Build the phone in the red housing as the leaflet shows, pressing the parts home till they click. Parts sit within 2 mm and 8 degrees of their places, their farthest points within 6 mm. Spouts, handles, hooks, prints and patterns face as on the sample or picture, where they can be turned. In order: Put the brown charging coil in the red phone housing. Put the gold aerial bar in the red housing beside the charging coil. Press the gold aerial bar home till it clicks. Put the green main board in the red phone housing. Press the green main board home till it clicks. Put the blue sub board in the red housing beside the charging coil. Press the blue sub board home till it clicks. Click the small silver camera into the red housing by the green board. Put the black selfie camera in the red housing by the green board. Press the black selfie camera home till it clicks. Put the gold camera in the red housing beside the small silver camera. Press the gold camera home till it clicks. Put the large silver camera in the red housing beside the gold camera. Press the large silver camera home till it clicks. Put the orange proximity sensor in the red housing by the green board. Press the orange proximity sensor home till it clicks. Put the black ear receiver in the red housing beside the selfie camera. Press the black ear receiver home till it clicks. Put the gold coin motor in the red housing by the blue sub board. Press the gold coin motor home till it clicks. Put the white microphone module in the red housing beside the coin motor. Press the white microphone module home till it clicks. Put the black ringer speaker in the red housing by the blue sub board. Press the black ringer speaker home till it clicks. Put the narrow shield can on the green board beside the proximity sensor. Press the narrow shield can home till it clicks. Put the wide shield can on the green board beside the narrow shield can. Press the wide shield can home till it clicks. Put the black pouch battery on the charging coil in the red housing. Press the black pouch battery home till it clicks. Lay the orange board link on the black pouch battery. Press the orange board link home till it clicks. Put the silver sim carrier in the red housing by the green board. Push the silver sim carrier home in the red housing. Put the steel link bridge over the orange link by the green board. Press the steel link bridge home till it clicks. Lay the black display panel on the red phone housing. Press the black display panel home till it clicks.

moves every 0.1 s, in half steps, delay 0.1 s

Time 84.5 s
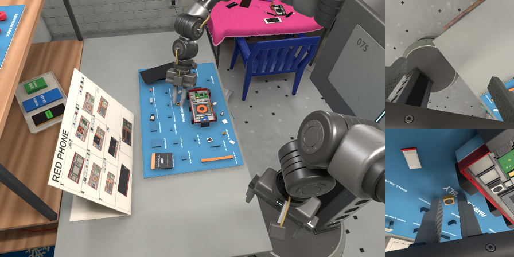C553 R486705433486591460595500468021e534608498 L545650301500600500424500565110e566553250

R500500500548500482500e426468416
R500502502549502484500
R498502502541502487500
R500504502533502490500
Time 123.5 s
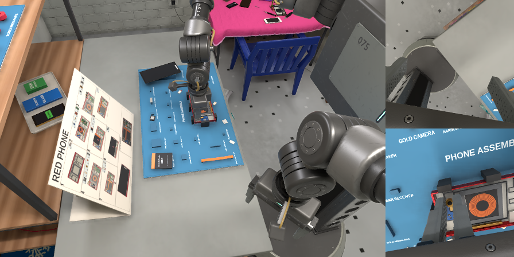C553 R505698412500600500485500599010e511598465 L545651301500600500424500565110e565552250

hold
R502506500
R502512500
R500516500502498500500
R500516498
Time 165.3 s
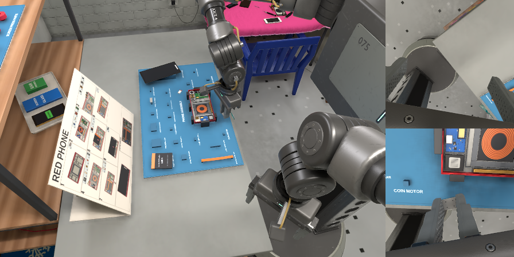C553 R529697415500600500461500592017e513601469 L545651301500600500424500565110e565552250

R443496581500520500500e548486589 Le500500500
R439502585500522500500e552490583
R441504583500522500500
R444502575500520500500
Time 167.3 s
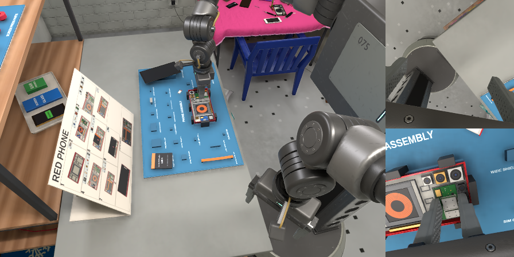C553 R509701442500600500484500599022e527600491 L545650301500600500424500565110e565552250

hold
R500496500
R500492500
R502492500
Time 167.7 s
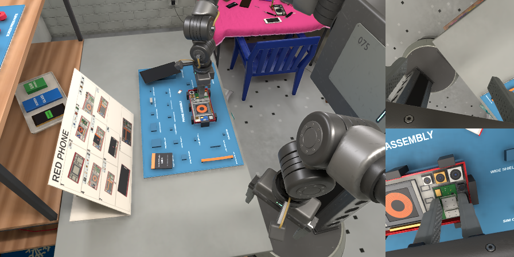C553 R509700442500600500485500599022e528600491 L545651301500600500424500565110e565552250

hold
hold
hold
R500500500500500500477
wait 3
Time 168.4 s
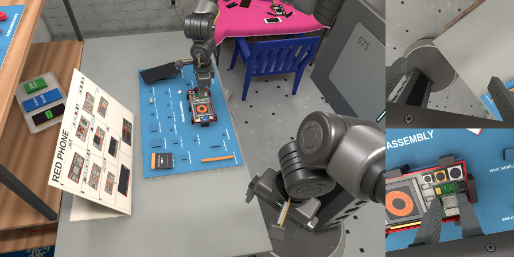C553 R509699442500600500485500599014e528600491 L545651301500600500424500565110e565552250

hold
hold
R502502500
R502506500
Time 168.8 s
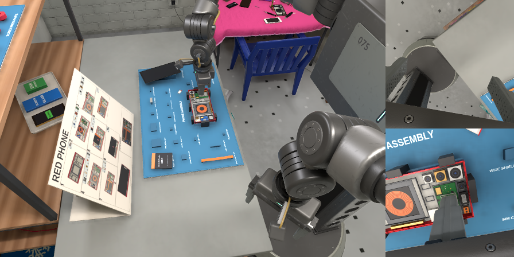C553 R509700442500600500485500599000e528600491 L545651301500600500424500565110e565552250

R500508500
R500510500
R500510500
R500512500
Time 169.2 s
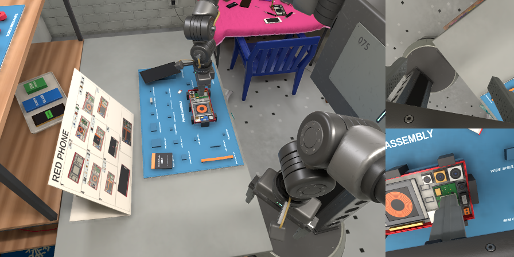C553 R509701442499600500485500599000e528600491 L545650301500600500424500565110e565552250

R500514500
hold
hold
R500498500
R500484498
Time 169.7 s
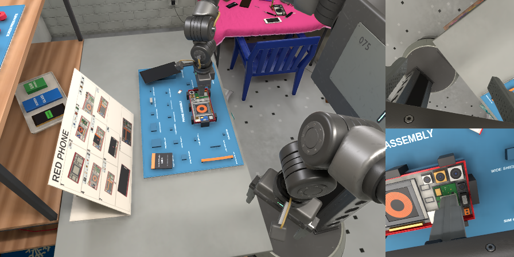C553 R510701442499600500485500599000e527601491 L545651301500600500424500565110e565553250

R495480491500494498500
R490480481500488500540
R486486465500480500540e474486471
R479490454500474500540e467488456
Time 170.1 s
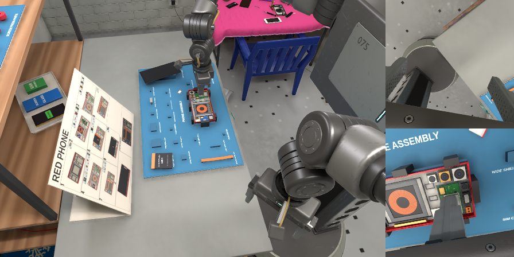C553 R509698441500600500481500598000e527599490 L545650301500600500424500565110e565552250

R471492441500468500540e459490444
R468494431500462500540e456496437
R465494422500456500539e453492427
R462494414500452500500
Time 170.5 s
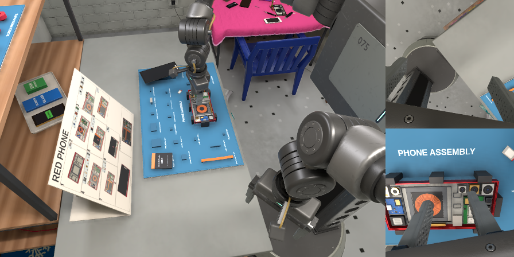C553 R503696428500600500458500591062e517597477 L545650301500600500424500565110e565552250

R457494408500450500500
R455496405500448500500
R455498403500446500500
R454500401500444500500
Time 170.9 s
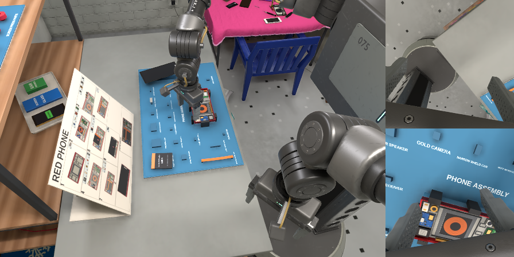C553 R496695413500600500433500575079e511596463 L545650301500600500424500565110e565552250

R454502401498444500500
R454502401498444500500
R455504405500446502500
R457504410500450502500
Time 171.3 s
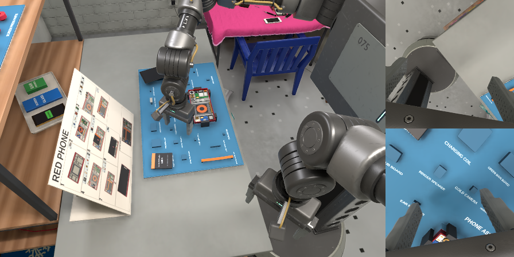C553 R486696391501600500409501541079e505596438 L545650301500600500424500565110e565552250

R462504418500454502500
R465504423498458500500
R470510433498462500500
R474516445500468500500
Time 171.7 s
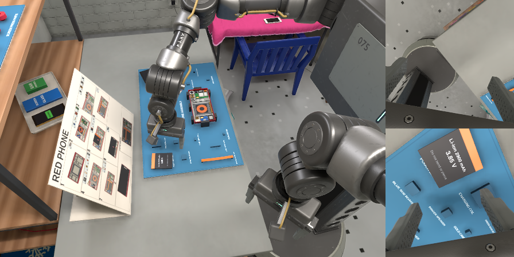C553 R479697375500600500401500511079e505598420 L545651301500600500424500565110e565552250

R481520460500478502500
R487520471500484502500
R492514487
hold
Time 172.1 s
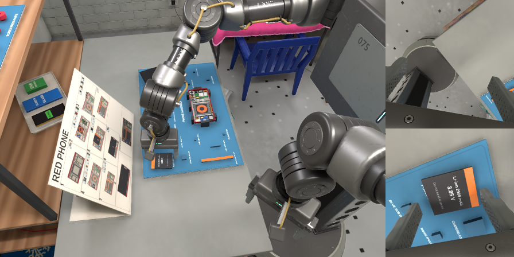C553 R475701368500600500400500496079e507601411 L545651301500600500424500565110e565552250

hold
R500500500
hold
hold
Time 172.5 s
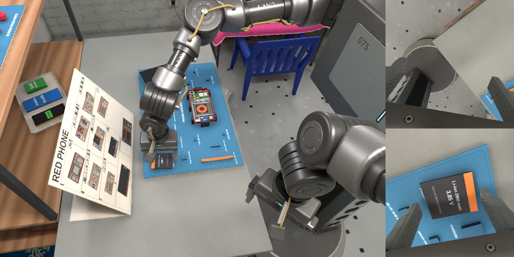C553 R475701367500600500400500496079e507601411 L545651301500600500424500565110e565552250

R500506500
R500514500
R500518500
R498518498
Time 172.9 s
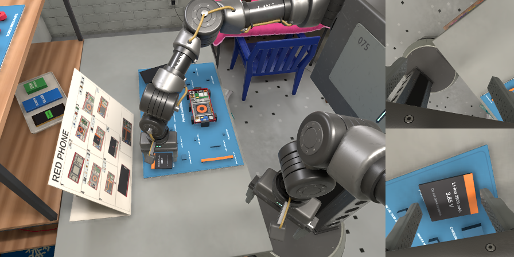C553 R475703367500600500400500496079e507602410 L545651301500600500424500565110e565552250

hold
hold
R500500500
R500500500500498500489
hold
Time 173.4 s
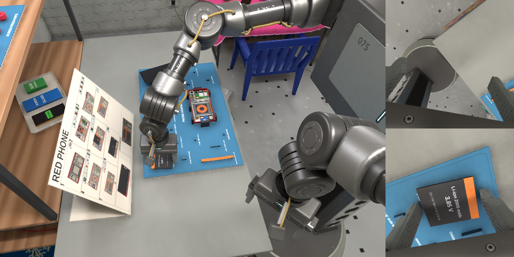C553 R475704367500600500400500496079e507603410 L545651301500600500424500565110e565552250

hold
hold
hold
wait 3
R500490502
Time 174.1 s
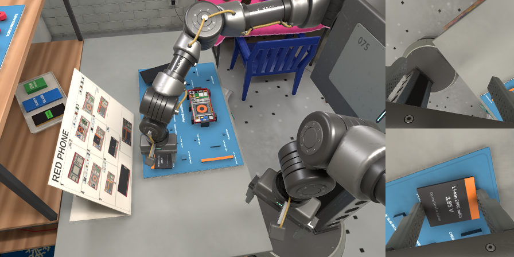C553 R475704367500600500400500495070e507603409 L545651301500600500424500565110e565552250

R502480502500502500500
R507470509500508500500
R514468520500516498500
R522472538500526500500e488472554
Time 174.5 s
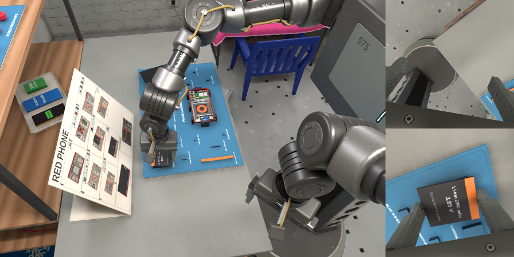C553 R476700369500600500400500500070e506600413 L545651301500600500424500565110e565552250

R530480551500536500500
R539488562500546500500
R544492571500554498500
R550494581500560498500
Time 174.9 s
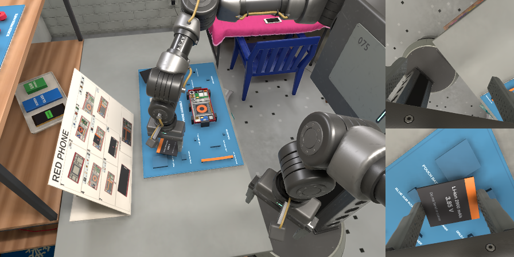C553 R481697378500600500403500524070e505597424 L545651301500600500424500565110e565553250

R554496588500564500500
R557496590500566500500
R559498592500568500500
R559502592500568498500
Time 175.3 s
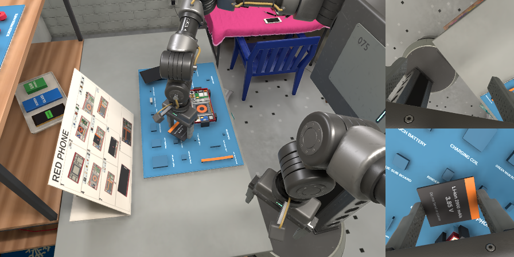C553 R492696395500600500422500562070e506598444 L545651301500600500424500565110e565553250

R556504588500566498500e527504594 Le500500498
R554506584500562498500
R549506577500558500500
R544506569502552500500
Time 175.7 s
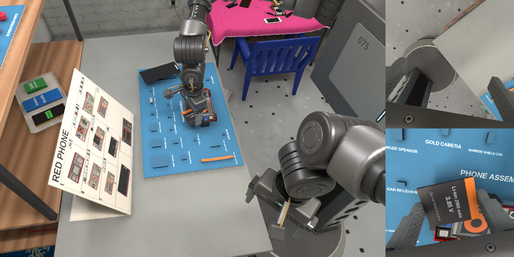C553 R502697412500600500455500589070e511599463 L545650301500600500424500565110e565553250

R537506558502544500500
R527504545500532498500
R520504532500524498500
R510502517
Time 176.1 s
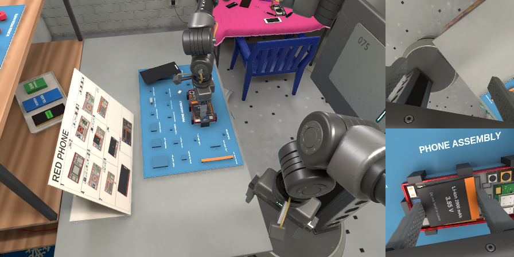C553 R509698423500600500483500598070e517601477 L545650301500600500424500565110e565553250

hold
hold
R500498500500500500500
hold
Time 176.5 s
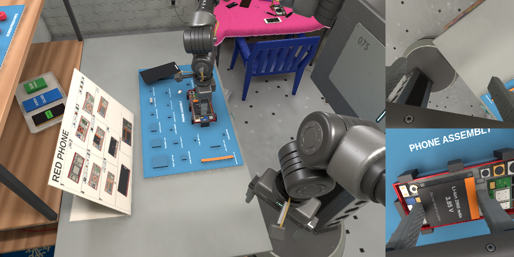C553 R510698424500600500484500599070e518601477 L545651301500600500424500565110e565553250

R500502500
R500508500
R500512500
R500514500
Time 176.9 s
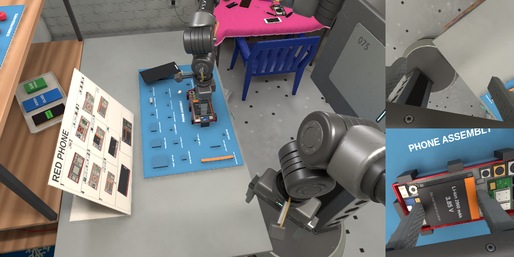C553 R510699424500600500484500599070e518602477 L545651301500600500424500565110e565553250

R500510500
R500506500
R500502500500500502504
hold
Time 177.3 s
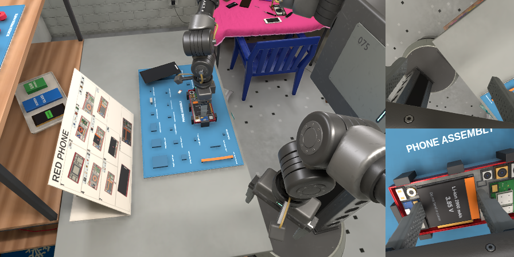C553 R510701424500600500484500599070e518603477 L545650301500600500424500565110e565553250

hold
hold
R500496500
R500490500
R502488500
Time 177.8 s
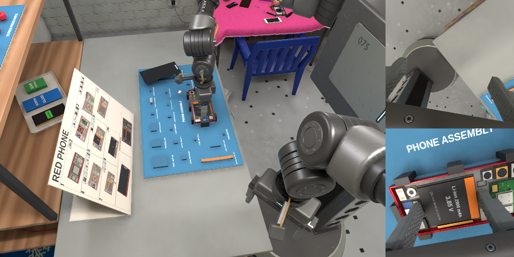C553 R509700424500600500484500599074e518603477 L545651301500600500424500565110e565553250

hold
hold
hold
R500500500500500500460
R500498500500500500460
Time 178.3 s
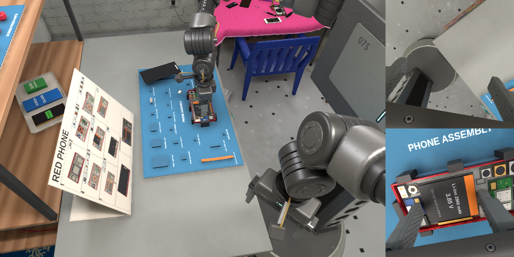C553 R510699424500600500484500599074e518602477 L545651301500600500424500565110e565553250

R502498500500500500460
R500500500500500500473
R500500500
hold
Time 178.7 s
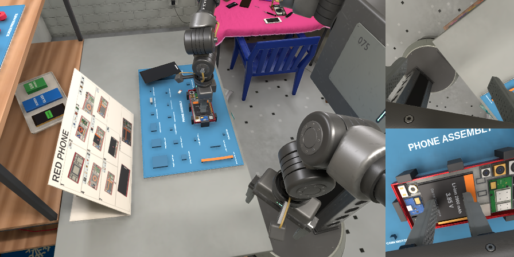C553 R510699424500600500485500599030e518602477 L545651301500600500424500565110e565553250

R500502500
R500504500
R502508500
R502512500
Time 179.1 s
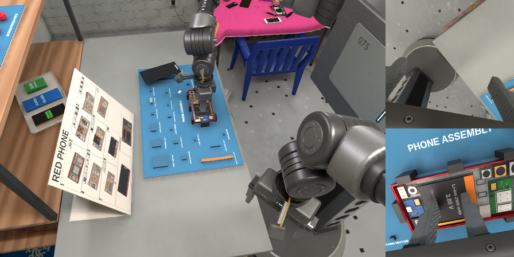C553 R510700424500600500484500599030e518603477 L545651301500600500424500565110e565553250

R500514500
R500514500
R500516500
R500520500
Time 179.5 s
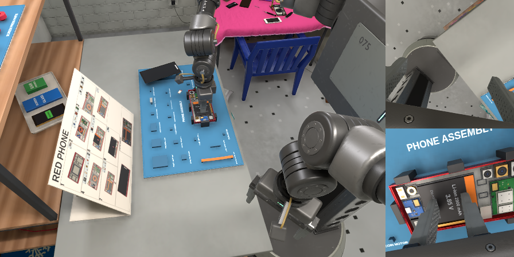C553 R510701424499600500484500599030e518603477 L545650301500600500424500565110e565553250

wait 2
R500502500
R500486498
R502478486e493480491
R507476469500500500488
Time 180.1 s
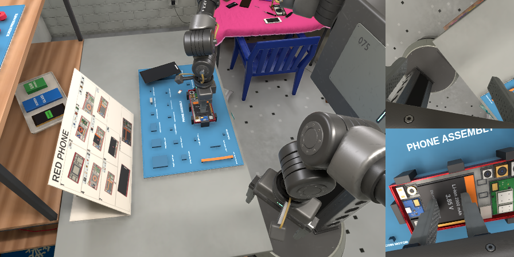C553 R510699424500600500485500599030e517602477 L545651301500600500424500565110e565553250

R512482444
R512486426
R514490410
R515494400
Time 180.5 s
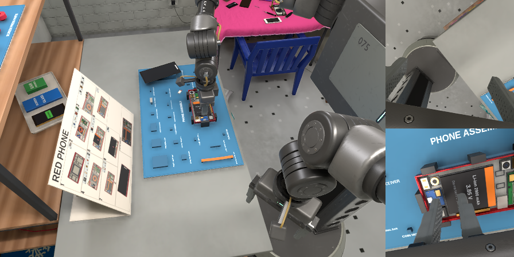C553 R511696415500600500484500599018e513601469 L545650301500600500424500565110e565553250

R518496391
R519498387e470504381
R519502387e477500384
R518506393
